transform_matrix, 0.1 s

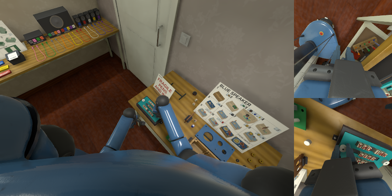R 432 -20 830, 0 0 -100, 11 99 0, 22. L 355 167 753, 0 0 -100, 93 -36 0, 20. Base. Camera 97 12 1642, 50 9 -86, 17 -98 0
right matrix: -0.993 0.115 -0.001 0.432 0.115 0.993 0.000 -0.020 0.001 0.000 -1.000 0.830; gripper: 0.022
left matrix: 0.356 0.935 0.004 0.355 0.935 -0.356 0.002 0.167 0.003 0.003 -1.000 0.753; gripper: 0.020
base: 0.000 0.000 0.000

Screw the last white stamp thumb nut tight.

right matrix: -0.813 0.582 -0.001 0.432 0.582 0.813 0.000 -0.020 0.001 0.000 -1.000 0.830; gripper: 0.017
